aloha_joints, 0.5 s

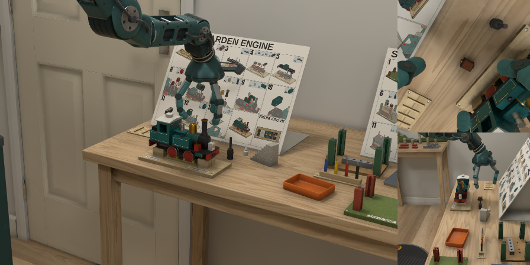R joints -4 31 52 11 -46 163, 609 55 904, -1 0 -100, -96 -29 1, 90, tips 0 -59 153, 45 26 153, -43 25 153. Torso joints 837. Base. Camera -600 -1058 1433, 69 64 -33, 69 -73 2
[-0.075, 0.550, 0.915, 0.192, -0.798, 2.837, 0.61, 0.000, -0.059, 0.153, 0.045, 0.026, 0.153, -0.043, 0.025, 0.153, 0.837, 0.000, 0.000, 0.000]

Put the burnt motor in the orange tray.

[-0.083, 0.551, 0.894, 0.198, -0.770, 2.833, 0.34, 0.000, -0.039, 0.146, 0.026, 0.015, 0.137, -0.023, 0.013, 0.137, 0.837, 0.000, 0.000, 0.000]
